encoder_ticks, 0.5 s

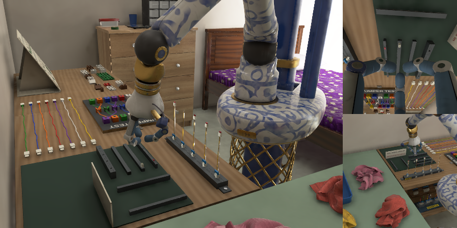R joints -13 40 -32 98 8 49 39, 513 -147 86, -10 -22 -97, 53 -84 14, 14, tips 0 -15 132, 13 7 132, -13 8 133. Torso joints 480. Camera 1073 298 430, -79 -50 -36, -54 84 1
1904,2505,1680,3161,2142,2611,2495,14,0,-15,132,13,7,132,-13,8,133,480

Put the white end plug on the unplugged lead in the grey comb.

1922,2505,1694,3150,2145,2626,2463,23,0,-23,139,20,11,139,-20,11,139,480
